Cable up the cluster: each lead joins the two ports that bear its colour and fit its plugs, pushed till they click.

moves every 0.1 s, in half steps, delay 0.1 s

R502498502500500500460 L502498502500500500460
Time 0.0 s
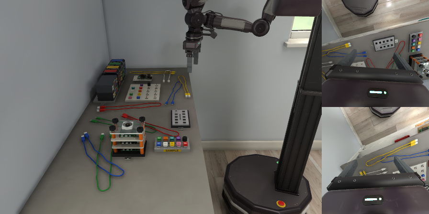C528 R550614635500600500466500406110e636570611 L532599529500600500466500406110e557500466

R494494505500500504460 L501498490500496504460
R483486508503500512460 L497498474503490512460
R467474516508500521460 L491498453506484521500
R452466521511500529460 L486498429507478529460
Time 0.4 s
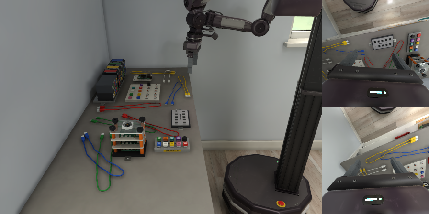C528 R546611637492600503466500406076e636570613 L530599524491600502473500404088e562500459

R442460524512500533464 L485498417508474533460
R442460524511500531500 L483498419506472534466
R452468523509500527500 L487498435503476528500
R468478518506500519500 L491498457502484520500
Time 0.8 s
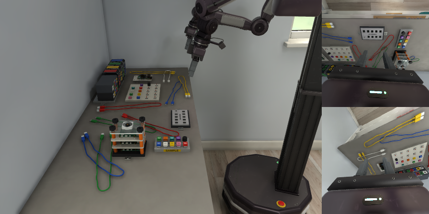C528 R534604641472595511466500406040e636570618 L527598508470595503491500400040e574502445

R483486510503500512500 L496498478501492512500
R495494507 L499498492
hold
hold
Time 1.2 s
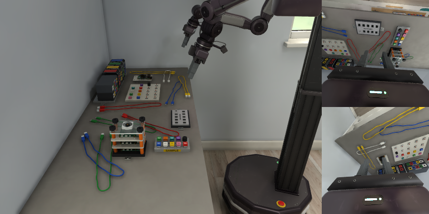C528 R531602643465593513466500406040e636569621 L525598503463593502496500400040e581502440

hold
R504498500
hold
R506498501 L504496504
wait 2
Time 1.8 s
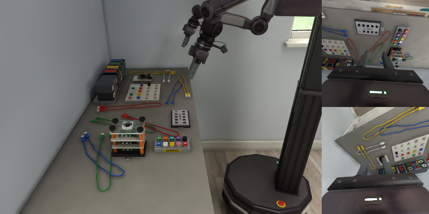C528 R531602643465593513466500406040e637569621 L526598503463593502496500400040e581502440

hold
R506478497500496502483 L495486509500508500500
R509454491500492502500 L484470520500516500500
R513432487500490502500 L473450531500526502500
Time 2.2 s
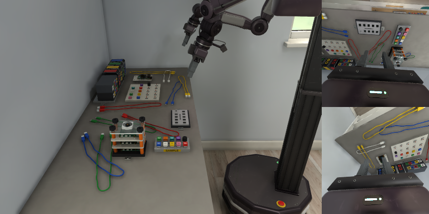C528 R531598642464592512468500405040e637569620 L524596505463593503492500400040e581502440

R514422484500488502500 L466438540498536500500
R513432487500490500500 L457428547498542500500e470480521
R509452491500492500500 L453422551500546500500e468478524
R504476498 L453422553500548500500e469478526
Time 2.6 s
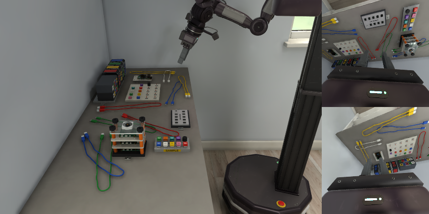C528 R534583639462592509475500403023e633569613 L515582513465593513464500407040e578499443

L455424551500546500500e463478532
R504498502 L457426549500542500500e463474534
L462434542500538500500e464476538
L473452531500528502500e475482527
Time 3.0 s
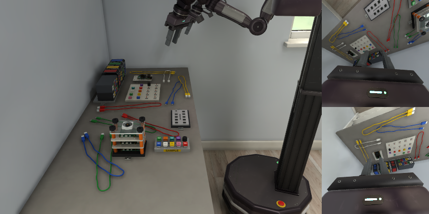C528 R534582639462592509476500403023e632568611 L505566524472593524435500424040e571494449

L484468520500518502500
L495484511
L500494504500502500500
hold
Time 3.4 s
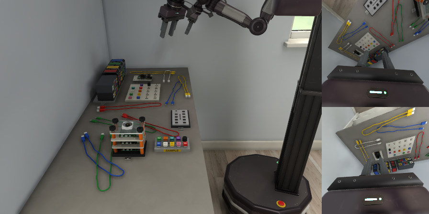C528 R534582639462592509476500403023e632568611 L501561528475593527426500433040e567491453

hold
L504498502
hold
R502500502
hold
R502498502
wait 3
B502499503
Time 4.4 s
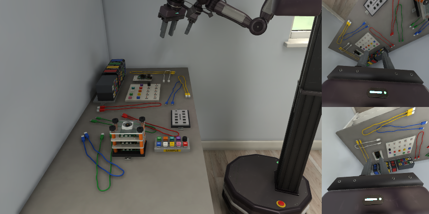C528 R534582639462592509476500403023e632568611 L501560528475593528426500433040e567491453

B507496513
B515492526
B523489540
B530486551
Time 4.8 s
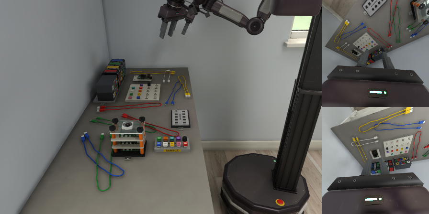C528 R526581635461592507482500402023e627568613 L500560522473593526430500429040e569491452

B535483560
B539481566
B542481571
B543481572
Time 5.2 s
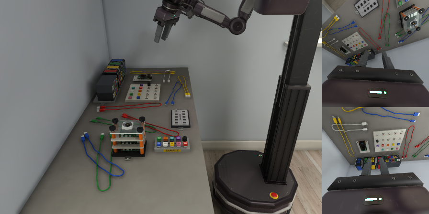C528 R494582619461592498504500400023e597568619 L494561503468593519447500415040e578491448

B541481571
B539482567
B535484560
B529487551
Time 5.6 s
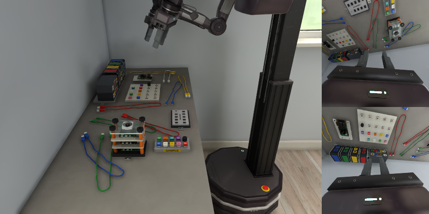C528 R470582596462592490524500403023e570568617 L493561483465593513466500406040e587491447

B523489540
B516492527
B507496514
hold
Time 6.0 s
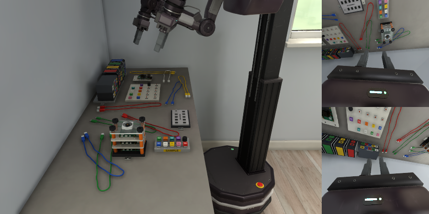C528 R461582585463592487533500406023e560568615 L493561474464593509474500403040e590491446

hold
hold
hold
hold
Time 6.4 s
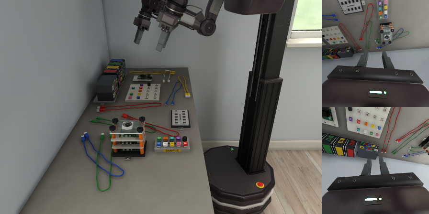C528 R462581585463592487533500406023e559568615 L495560474463593509475500403040e591491446

R498502502
R502506504e496506500 L502504504e496508500
R506516503e496518500 L506514503e496518500
R506528501e494530501 L506528501e494530501
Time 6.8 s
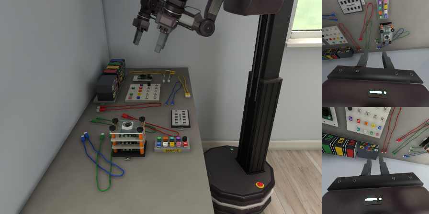C528 R461583585463592487533500406023e559569615 L494562474464593509474500403040e590491446

R502538502e494538503 L502538502e494540501
R500548502e494540505 L500548502e492544501
R500548502e496540504 L500548504e492542501
R500544504e496540502 L500542504e494542501
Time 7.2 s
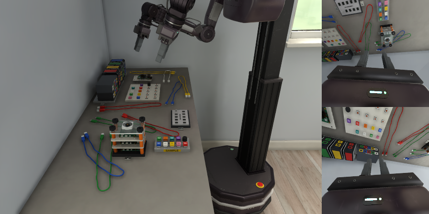C528 R461594584463592487533500406023e559579616 L494573474464593509475500403040e590502446

R502540504e496540500 L502538504e494542501
R504538504e494538501 L504538504e494540501
R502536502e494536501 L502534504e494538501
R502536502e494536501 L502536502e494538503
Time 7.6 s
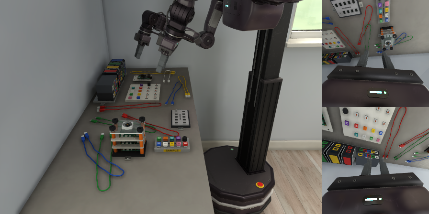C528 R461602585463592487533500406023e559586616 L494581474464593509474500403040e591509446

R500538502e494538501 L502538502e494538501
R500538502e494538501 L500538502e494540503
R502536504e494538501 L502536504e494540501
R502538504e496538500 L502536504e494540501
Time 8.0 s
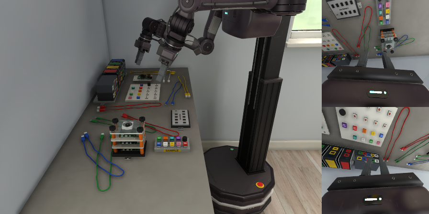C528 R461611584463592487533500406023e559595616 L494590474464593509474500403040e591518446

R502538502e494538501 L502534502e494538501
R502538502e494538501 L502538502e494540503
R502536502e494538499 L502536504e494540501
R502530502e494538497 L502530504e494538503
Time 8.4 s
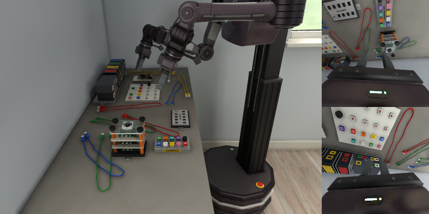C528 R461620585463592487533500406023e559604616 L494599474464593509474500403040e591527446

R500518502e491530495 L500518502e494528503
R502508502e494512497
R502500504
hold
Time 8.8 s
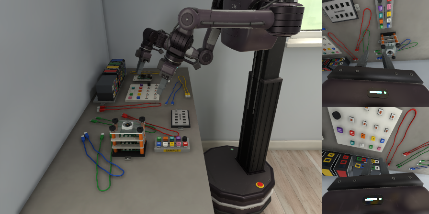C528 R461623584463592487533500406023e559610615 L494602474464593509474500403040e591532447

hold
hold
hold
R500496498500498502500
R493484489501496508500
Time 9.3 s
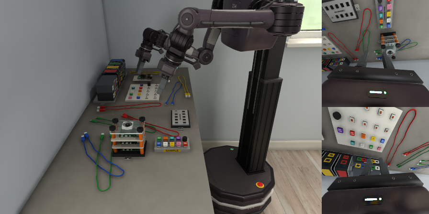C528 R461623585463592487533500406023e559610615 L494602474464593509474500403040e590532447

R485466475502492516500
R480452462500488522500
R478438446501484528500
R483428431502480534500
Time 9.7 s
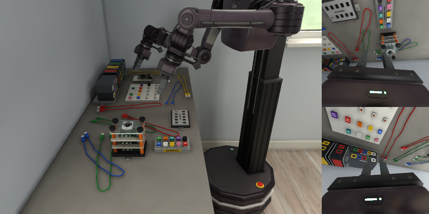C528 R457615577452587485540506408023e556609617 L494602474464593509474500403040e590532447

R489422419500474538500
R500422407500468538500e449476534
R515426400498462538500e442470540
R531440400498458536500e443464552
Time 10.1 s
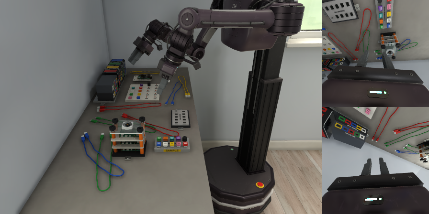C528 R456598558434570474554521419023e547606624 L494602474464593509474500403040e590532447

R548460406497456530500e444458560 L502498504
R562484419498452522500e443448565
R572514442501452512500e447442572
R579544469504454502500e456436575
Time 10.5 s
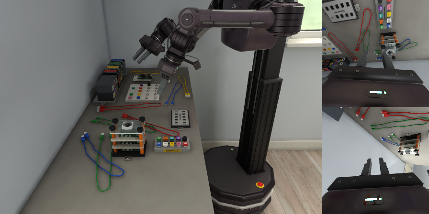C528 R469593537436556448575534444023e532593641 L494602474464593509474500403040e591532446

R580570499509458491500e464432576
R577586528514466480500e474432571
R574592554517474472500e483434566
R568592573519480468500e491438561
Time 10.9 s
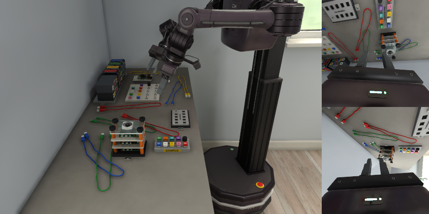C528 R484608539455566439589530466023e527582654 L494602474464593509474500403040e591532446

R563584584518488466500e496444555
R555572585517494468500e501450546
R549556579515498470500e504460538
R540542568513500474500e505470528
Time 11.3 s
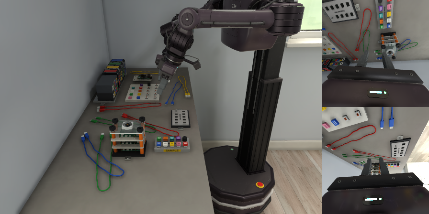C528 R497626557478581446596511476023e527570667 L494602474464593509474500403040e591532446

R530530551510500481500e504478520
R518516532505500489500e503486512
R509506513502500496500e498492500
Re498500498
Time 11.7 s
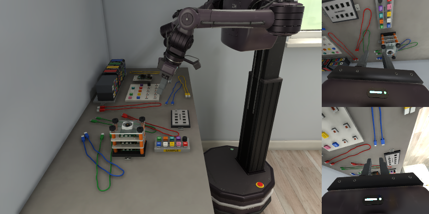C528 R502632566488586451597500476023e528564672 L494602474464593509474500403040e591532446

hold
hold
hold
hold
R500518502
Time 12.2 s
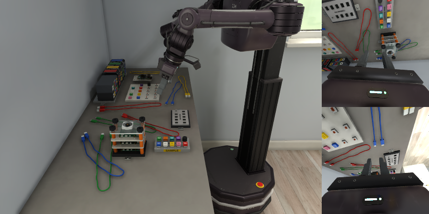C528 R502632566488586451597500476023e528564672 L494602474464593509474500403040e591532447

R500538502500502500500
R502558502
R502568502
R502558502500500500500
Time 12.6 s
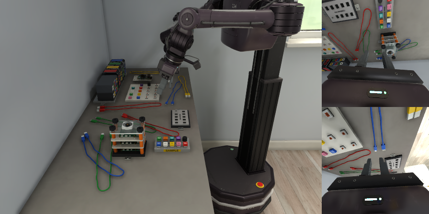C528 R502642566488587452597500475023e529568672 L494602474464593509474500403040e591532447

R502540502
R502520502
hold
R502498502
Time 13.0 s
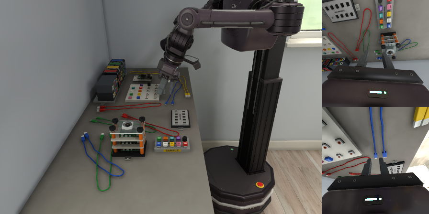C528 R502650566488587452597500475023e530571671 L494602474464593509474500403040e591532446

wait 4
R502498500
hold
hold
hold
R502510496500500500497
R499522490
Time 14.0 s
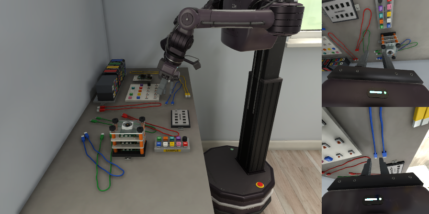C528 R502649566488587452597500475023e530572671 L494602474464593509474500403040e591532446

R498528486
R496530484500502500500
R498530484e491512477
R499524488
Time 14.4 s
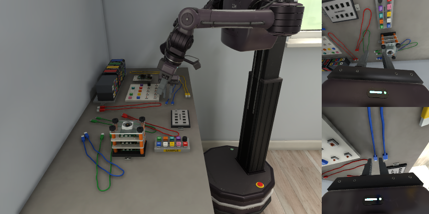C528 R501655563488587452597500475020e530575667 L494602474464593509474500403040e591532447

R499516494
R502510500
hold
hold
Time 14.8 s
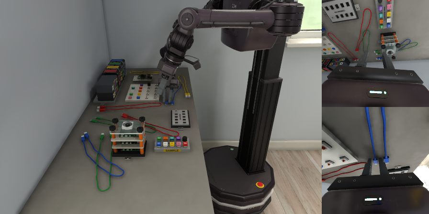C528 R501659561488587452597500474020e529576664 L494602474464593509474500403040e591532446

hold
R502502502500500500480
hold
hold
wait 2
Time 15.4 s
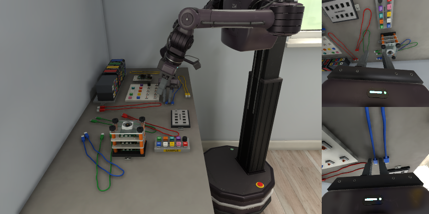C528 R501659561487587452597500474012e529576664 L494602474464593509474500403040e591532447

hold
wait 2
R502480502
R502454502
R500422502500498500500
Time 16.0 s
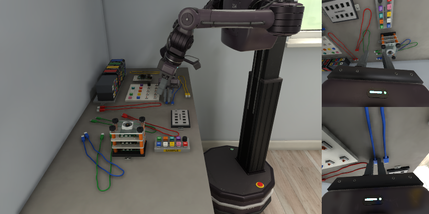C528 R501658561487587452597500474011e529576665 L494602474464593509474500403040e591532447

R500400504500496500500
R501388508500494500500e483452510
R501382510500490500500
R500382516500484500500
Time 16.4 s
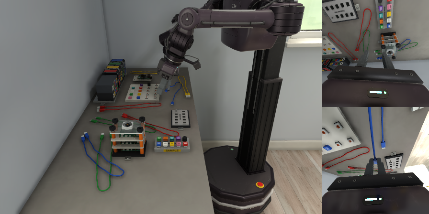C528 R501638562488587451597500477011e527568668 L494602474464593509474500403040e591532446

R497388528500478500500
R493412551500462500500
R491440567500450500500
R491468561500456498500
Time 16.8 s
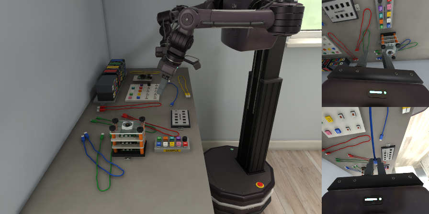C528 R500615568497587450600501496011e526557673 L494602474464593509474500403040e591532446

R493488543500468498500
R498498522500482500500
hold
hold
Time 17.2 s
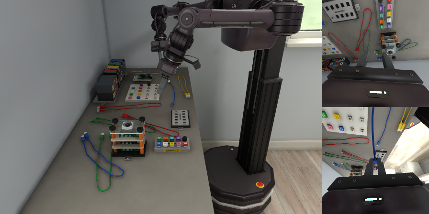C528 R498611578510587451598500521011e528554676 L494602474464593509474500403040e591532446

hold
hold
R500498502 B500501501
B501505510
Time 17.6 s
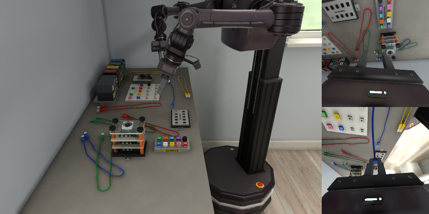C528 R498611578510587451598500521011e528553676 L494602474464593509474500403040e591532446

B504512527
B508519544
B510524555
B510526559
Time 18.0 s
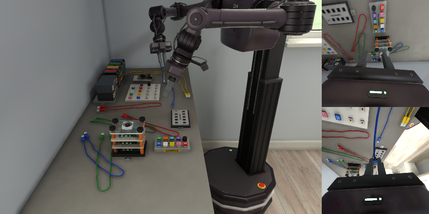C528 R498611565514586451596500528011e520554664 L502601462463593506482499402040e600532440

B509525556
B507520545
B504512529
hold
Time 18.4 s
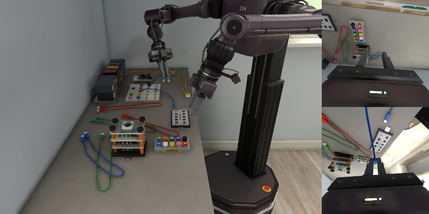C528 R501611532522587456590500544011e506553636 L522603430462593501499500400040e622532428

hold
hold
hold
hold
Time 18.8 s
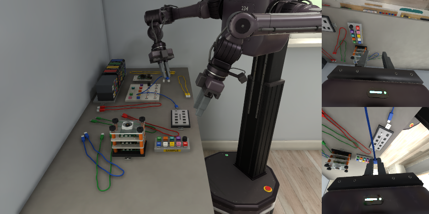C528 R501611532523586455589500545011e505553633 L524602431463593499500499400040e624532428

hold
hold
hold
hold
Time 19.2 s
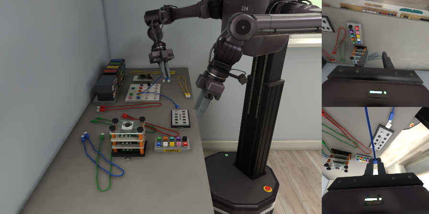C528 R502611530523587456589500545011e504553633 L525602429463593500500500400040e625532428

hold
hold
hold
R496498521500508500500
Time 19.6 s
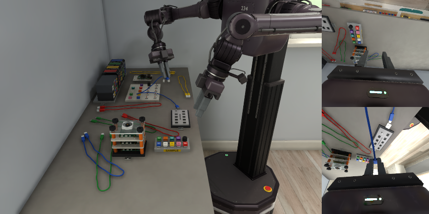C528 R501611530523587455589500545011e504553633 L524602429463593499500500400040e625532428

R487498546500520500500
R478498573500530500500
R472500596500538500500
R467498606498546500500
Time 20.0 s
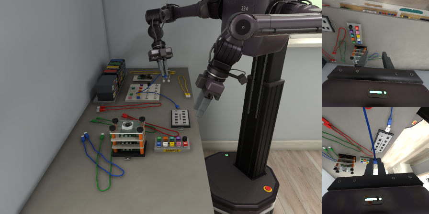C528 R498611539516587453595500533011e510552643 L524602429463593500500500400040e625532428

R466498610500548500500
R466498610500548500500
R465498608500548500500
R466498610500546500500
